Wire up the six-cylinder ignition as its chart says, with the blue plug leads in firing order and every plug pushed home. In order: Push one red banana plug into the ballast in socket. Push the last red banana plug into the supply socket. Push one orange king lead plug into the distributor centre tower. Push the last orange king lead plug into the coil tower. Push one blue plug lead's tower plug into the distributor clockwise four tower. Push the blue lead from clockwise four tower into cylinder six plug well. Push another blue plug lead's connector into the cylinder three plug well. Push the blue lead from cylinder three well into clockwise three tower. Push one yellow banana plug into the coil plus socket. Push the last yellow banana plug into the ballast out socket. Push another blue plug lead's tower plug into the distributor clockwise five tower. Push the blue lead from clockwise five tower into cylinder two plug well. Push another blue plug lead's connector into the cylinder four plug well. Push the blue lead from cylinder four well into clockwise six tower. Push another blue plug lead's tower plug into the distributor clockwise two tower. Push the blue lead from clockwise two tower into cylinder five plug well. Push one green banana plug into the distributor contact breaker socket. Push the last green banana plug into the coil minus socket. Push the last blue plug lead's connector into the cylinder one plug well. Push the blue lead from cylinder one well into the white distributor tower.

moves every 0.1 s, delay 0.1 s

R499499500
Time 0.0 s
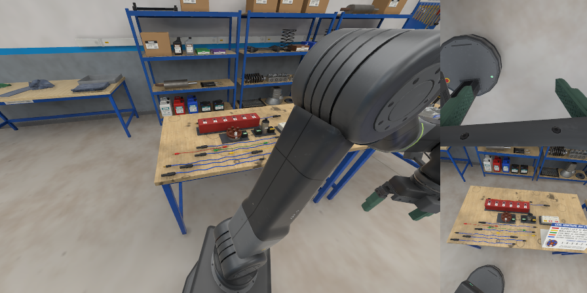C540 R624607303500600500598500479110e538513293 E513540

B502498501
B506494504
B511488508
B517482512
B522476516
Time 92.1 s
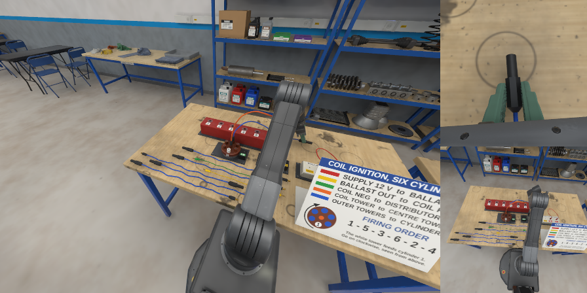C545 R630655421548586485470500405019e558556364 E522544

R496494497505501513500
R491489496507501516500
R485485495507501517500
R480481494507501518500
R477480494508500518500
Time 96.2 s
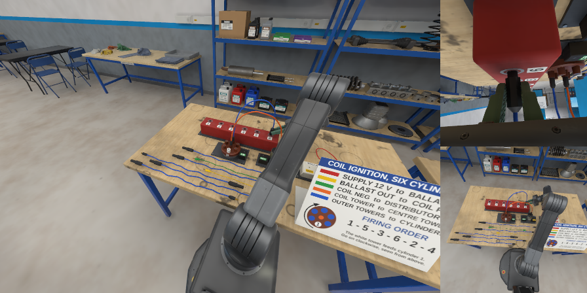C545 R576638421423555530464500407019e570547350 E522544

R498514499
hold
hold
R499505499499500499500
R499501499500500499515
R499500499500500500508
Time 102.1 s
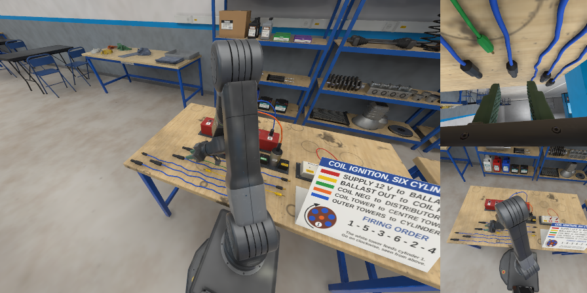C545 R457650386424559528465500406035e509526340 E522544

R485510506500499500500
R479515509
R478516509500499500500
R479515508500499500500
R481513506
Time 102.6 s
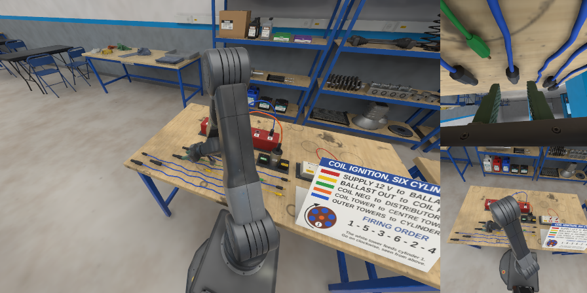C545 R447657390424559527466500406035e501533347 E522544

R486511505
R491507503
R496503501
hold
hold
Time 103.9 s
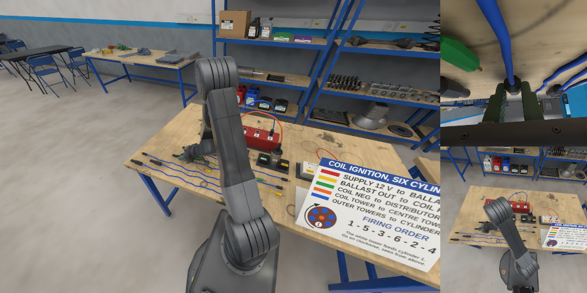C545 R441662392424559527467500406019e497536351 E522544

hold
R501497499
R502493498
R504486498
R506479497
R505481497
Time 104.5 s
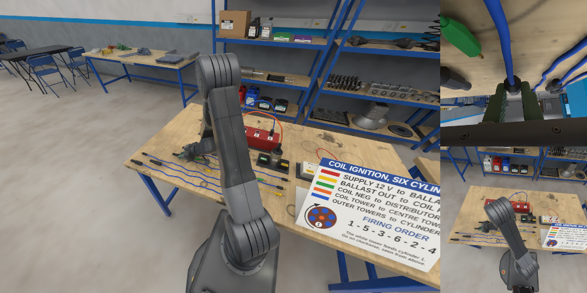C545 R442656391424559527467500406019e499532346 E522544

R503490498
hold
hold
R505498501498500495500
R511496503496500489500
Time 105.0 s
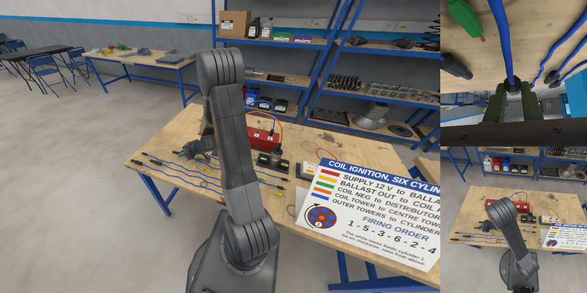C545 R444654391426562526467499406019e500530343 E522544

R516493505496500487500
R520491508496501486500
R524489509496501485500
R527487511496501485500
R531485513496501485500
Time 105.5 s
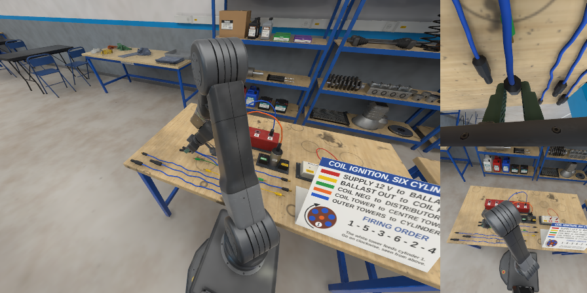C545 R455649396444580520466500406019e500524333 E522544

R534483515496501484500
R536482516495501483500
R537481518495501483500
R538481519495501483500
R539481520495501483500
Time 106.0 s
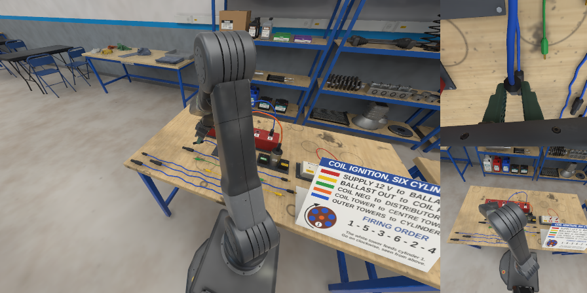C545 R474639406471595513466502406019e503521330 E522544

R538481521495501484500
R538482521494501484500
R538483522494501484500
R537484524494501484500
R536486525493501483500
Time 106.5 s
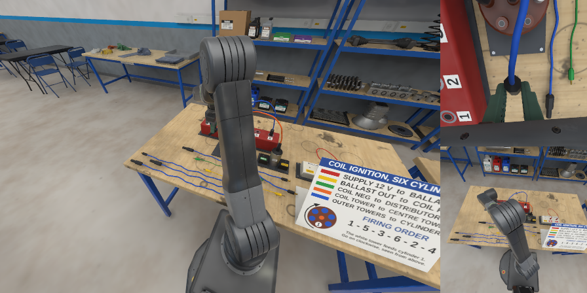C545 R494630419500600503465503406019e504525337 E522544

R535488525493501483500
R533491525493501484500
R532493525492500484500
R529495525492500484500
R526497525493500483500
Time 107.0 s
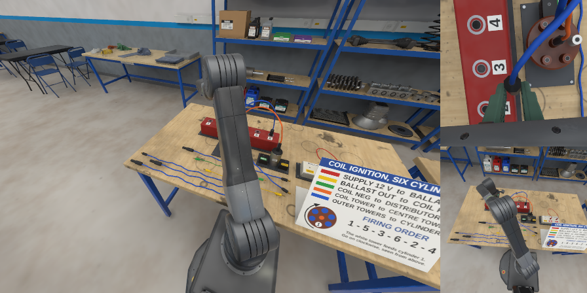C545 R511626433530595489464501407019e502538354 E522544

R522499521493500484500
R518501517494500485500
R512502511495500487500
R507501505496500489500
R503500501498500493500
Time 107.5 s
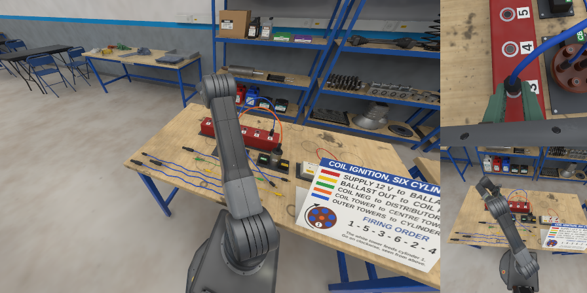C545 R519626442553582480464500407019e498553366 E522544

hold
hold
R500499499
hold
hold
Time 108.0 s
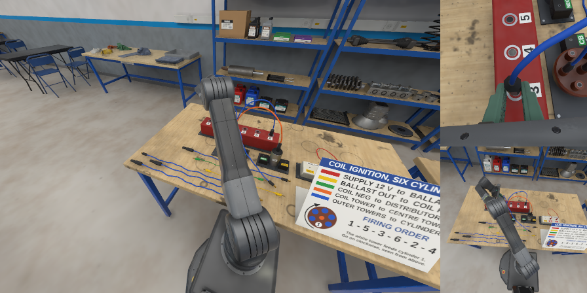C545 R519626442555581479464501407019e497554367 E522544

hold
R501503499499499500500
R501508499498499500500
R501510499
R501509499
hold
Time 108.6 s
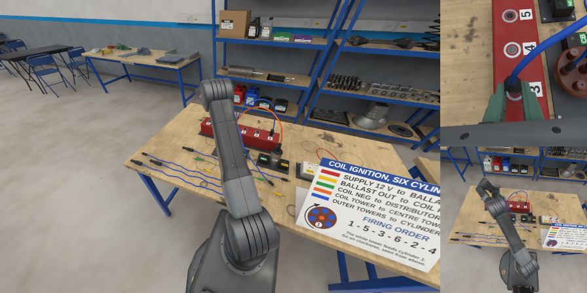C545 R519630443556580478465499407019e497556368 E522544

R500501499
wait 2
R500505499
R500512499
R500515499
R500516499
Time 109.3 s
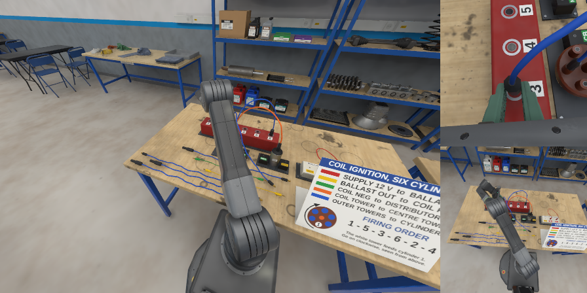C545 R519634443556580478465499406019e497558369 E522544

R500517499
R500520499
R500515500500500502500
hold
hold
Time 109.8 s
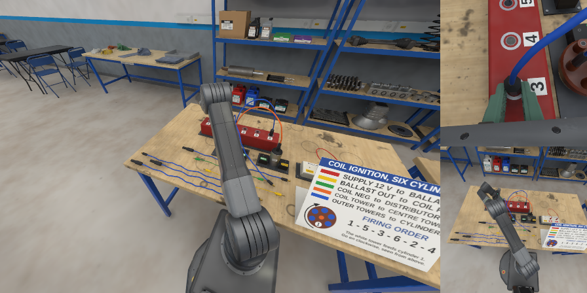C545 R519638443557579478464499407019e496560371 E522544

hold
hold
hold
hold
hold
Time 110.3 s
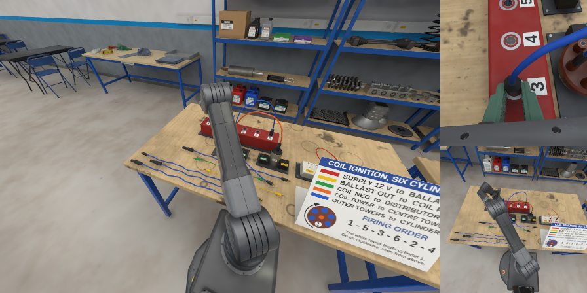C545 R519638443557579478464499407019e496560371 E522544

hold
hold
R500504499500500501500
R500500499500500501515
R500499499499499501508
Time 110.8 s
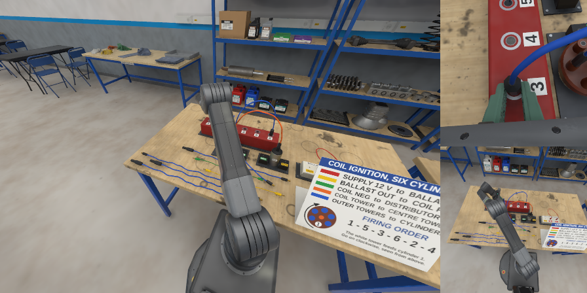C545 R519638443557579478464499407019e496560371 E522544

hold
R500499499500500500500
R500498499501500501500
R497494499501496503500
R494490499501491505500
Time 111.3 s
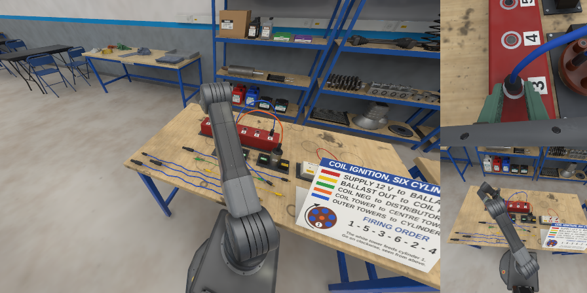C545 R519638443556580479466499406027e496558369 E522544

R491488498501487506500
R490487496500484507500
R490487493499483507500
R489488490498484508500
R488489486496484508500
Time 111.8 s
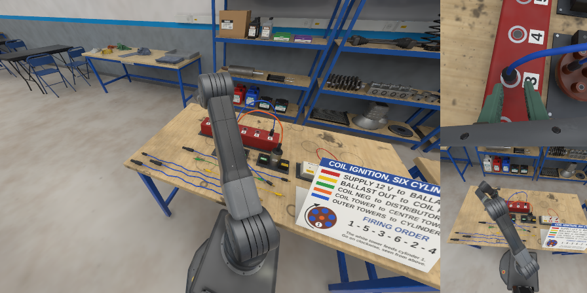C545 R513632441550586492493496400027e497546360 E522544

R488488483495484507500
R489488479494484506500
R489489477494484506500
R490490475493485506500
R490490473492485505500
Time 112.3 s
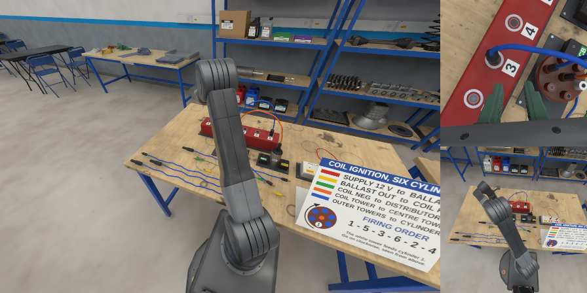C545 R507626431540592497524486404027e498535348 E522544

R491490470492485505500
R492490469491485504500
R494491467491485503500
R494493466491485503500
R496493464491485503500
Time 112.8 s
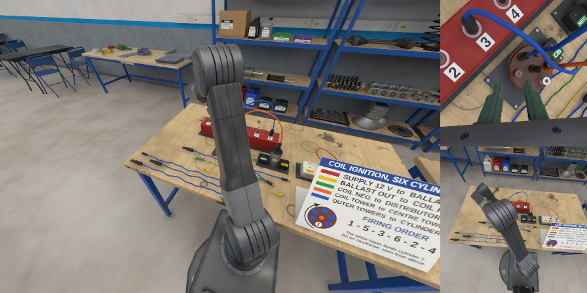C545 R502622415535593493552474419027e499526336 E522544

R498494463491485502500
R499495462491484502500
R500496461491484502500
R504497461492485502500
R506498461492485502500
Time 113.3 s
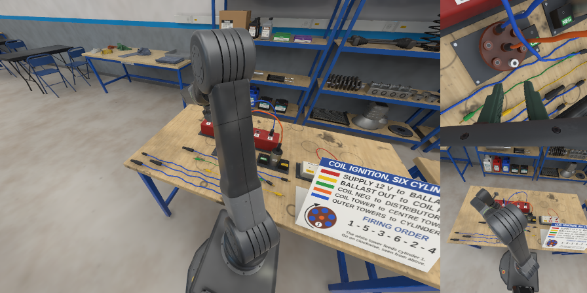C545 R502619394534593488574465443027e503518323 E522544

R508499461492484502500
R510501462493484503500
R512503464493484503500
R515504465493484503500
R517506468493485504500
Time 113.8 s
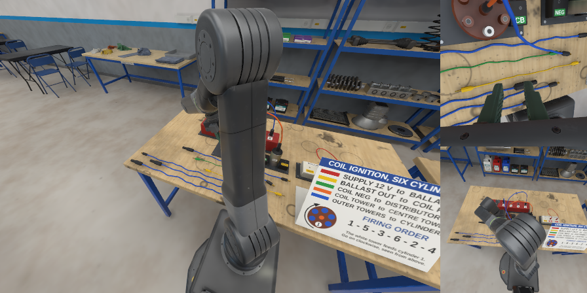C545 R507620374534593486589463473027e508512309 E522544

R519507470493485505503
R521508474493485506500
R523509477492485506500
R524511480492485505500
R525512483492485505500
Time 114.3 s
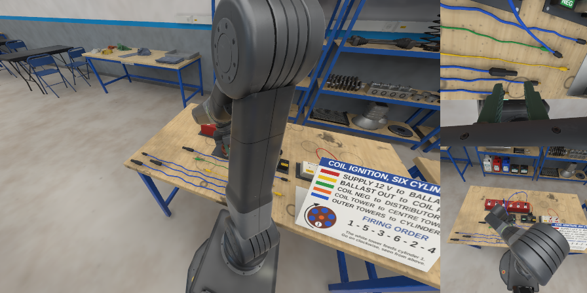C545 R518625360529594482596471505030e514510301 E522544

R527512486492485505500
R527513490491485505500
R527514493491485504500
R528514496491485504500
R528515498490485503500
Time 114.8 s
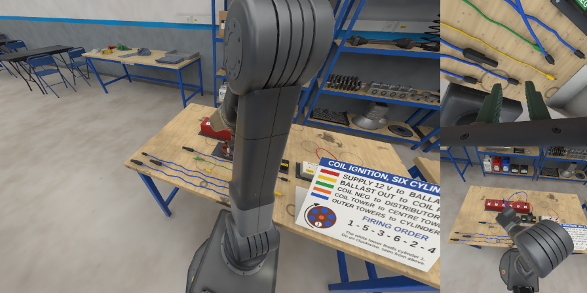C545 R533632354527593474592484536030e517511307 E522544

R528515502490485502500
R527515505490485501500
R526515506490485500500
R524513507490486499500
R521511508491488498500
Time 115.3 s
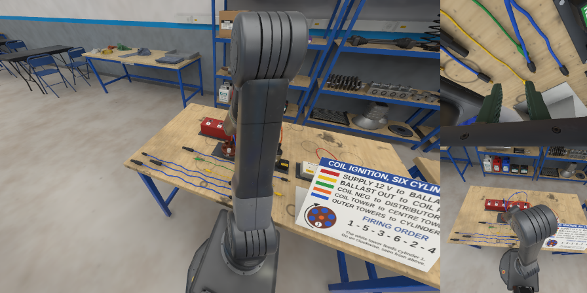C545 R548641356533588465578496563030e518517324 E522544

R515509507491493496500
R509506505491497494500
R505502503
hold
hold
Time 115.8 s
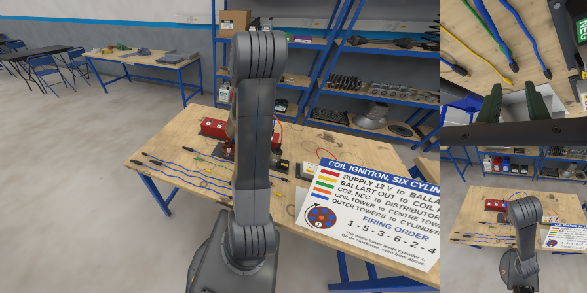C545 R554644359541580456572501570030e518522334 E522544

hold
hold
hold
R504508493502496502500
R509517487504493504500
R512523484505491505500
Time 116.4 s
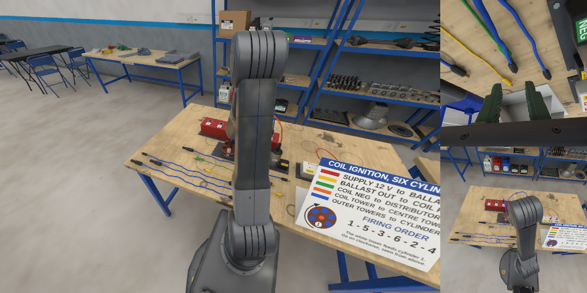C545 R555647358541582460569501573030e519521334 E522544

R514526485505491504500
R513526486503493503500
R511523489502495502500
R508518492
R505512494501499501500
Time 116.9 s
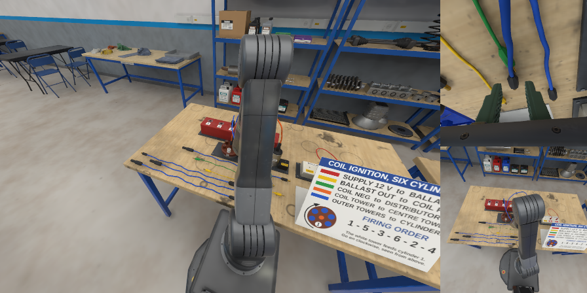C545 R561660351541586470559500581030e524525340 E522544

R503506496
hold
hold
hold
R500500500498500496500
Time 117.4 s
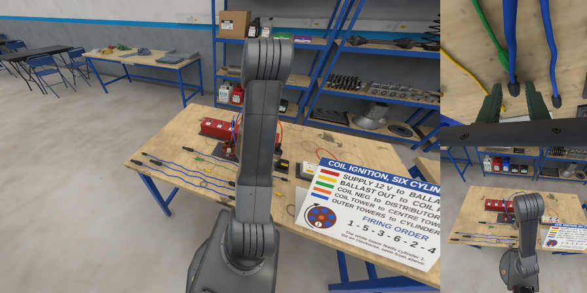C545 R563662350540587470559500581030e525525341 E522544

R500500500495500493500
R500500500494500492500
R501500499494500492500
R501500499496500495500
hold
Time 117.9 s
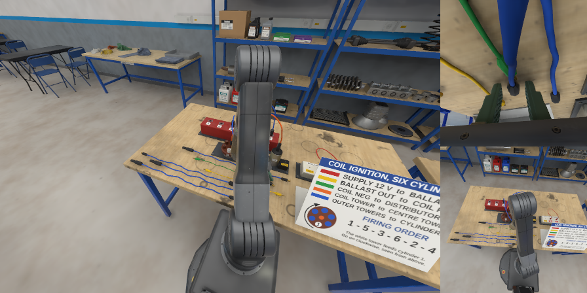C545 R563663350551578463559500581030e521530347 E522544

hold
R500500499500500500470
hold
hold
R500499499
hold
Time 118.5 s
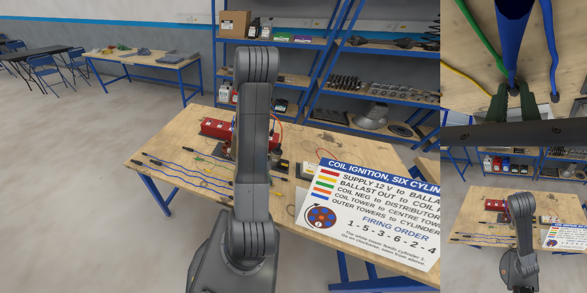C545 R563663350551578463559500581014e521530348 E522544

hold
R500499499
R498496500
R496491501
R494484503
R493480504
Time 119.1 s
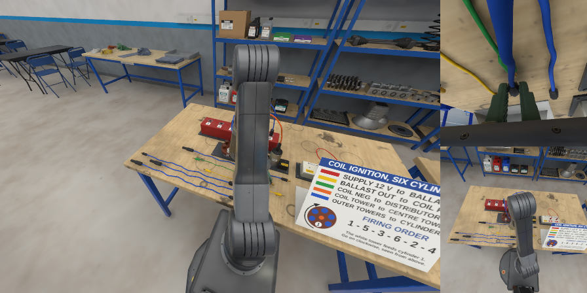C545 R561659351551578463559500581014e520528344 E522544

R495486503
hold
hold
hold
hold
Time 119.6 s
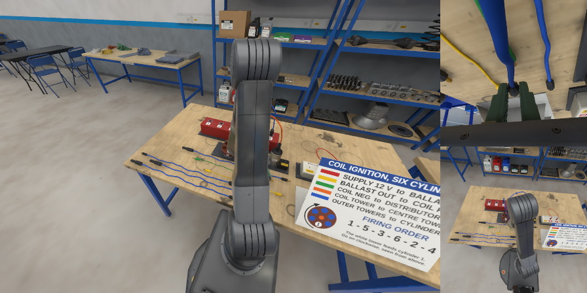C545 R560655352551578463559500581014e519526341 E522544

hold
hold
hold
hold
R499491499503504503500
R497481500506509506500
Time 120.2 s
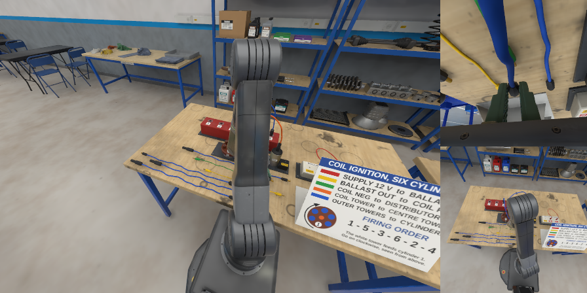C545 R560654352549579463561500580014e520524338 E522544

R493477501509512507500
R488478502510513506500
R483479503512512505500
R479479504513511504500
R476479504513511504500
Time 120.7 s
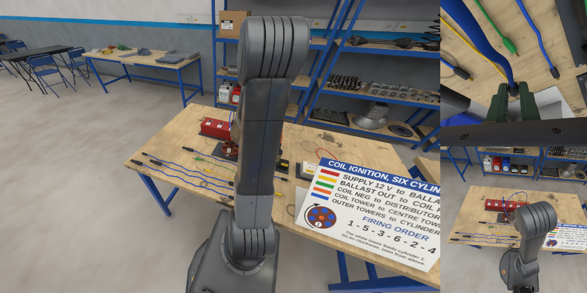C545 R552642354532590472577493564014e521514319 E522544

R474479506513511503500
R472479508514511502500
R470479509514511501500
R470479511514511501500
R469480513514510501500
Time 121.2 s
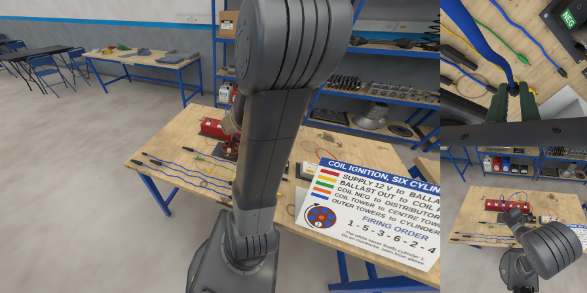C545 R537631358525596491588481543014e519509299 E522544

R468481515514510501500
R468481516514510501500
R469481519514510502500
R470483521514510503500
R472485524513510504500
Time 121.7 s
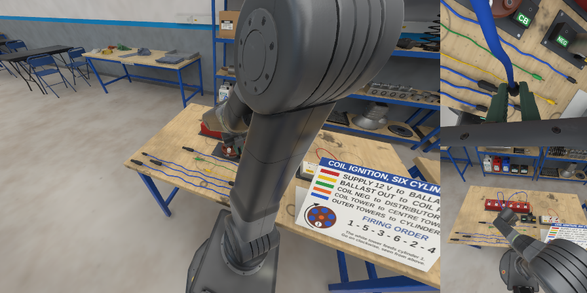C545 R519620368523597512595475519014e520508289 E522544

R475487526513510505500
R479489527513511506500
R482491527514510506500
R485494528514510506500
R489496529514510506500
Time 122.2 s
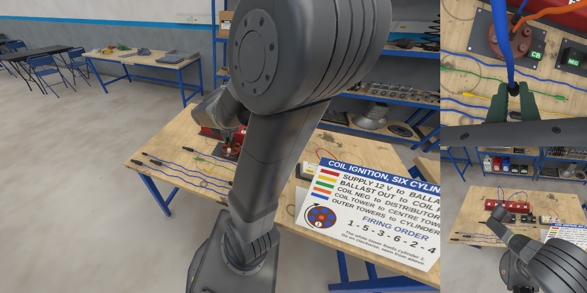C545 R507615383517593532598484494014e518509291 E522544

R493499530513511506500
R496502530514511505500
R500506530514511503500
R503508530513511502500
R505511527512511501500
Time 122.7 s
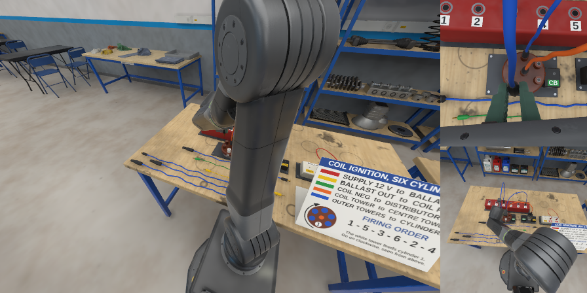C545 R505617399519585550595496471014e513510301 E522544

R506513523511510499500
R507516519510509498500
R507519517509508498500
R506523514507508498500
R505526511505508498500
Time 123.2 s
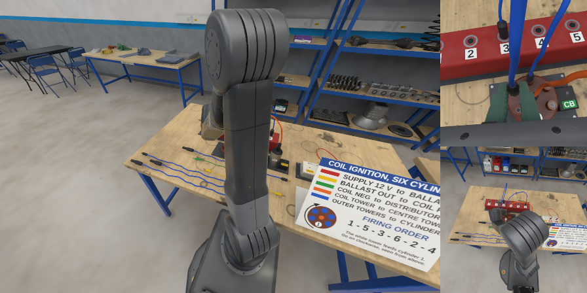C545 R508627410531574559589500454014e508515318 E522544

R504529507503506499500
R503528503501503500500
R502517500
hold
hold
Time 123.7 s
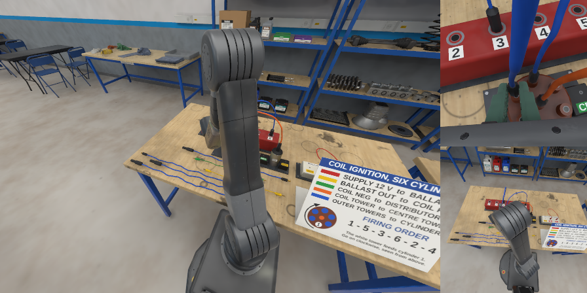C545 R509638412535573559586500449014e506520329 E522544

hold
hold
R502504499500501501500
R502508499
R502510500
R501509500
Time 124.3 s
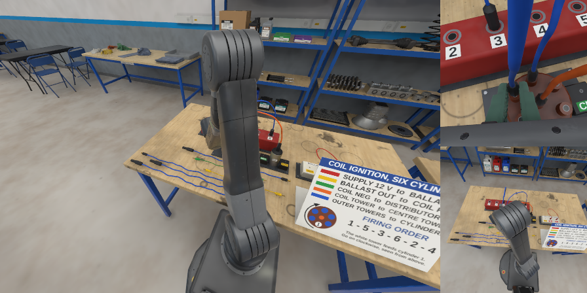C545 R510640412535573559586501448014e506522332 E522544

R500505499
hold
R501501499500500501500
R501500499
hold
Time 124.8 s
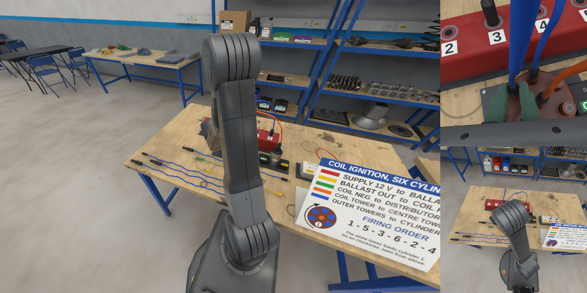C545 R510642412534573559586502448014e506522333 E522544

R501500499
R501504499
R501509499
R501512499
R501512499
